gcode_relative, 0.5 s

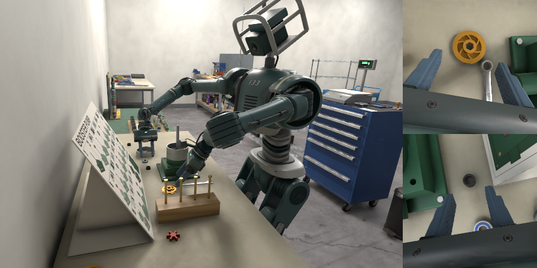R 491 -242 58, 0 59 -81, 100 -1 0, 42. L 394 27 57, 57 -15 -81, -25 -97 0, 74. Base. Camera 596 924 523, -29 -91 -29, -96 29 4

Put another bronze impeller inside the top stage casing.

T1 G91 G1 X0.2 Y27.7 Z-24.5
T2 G91 G1 X26.0 Y-5.3 Z-23.7 A0.0 B0.0 C1.3 S74.3
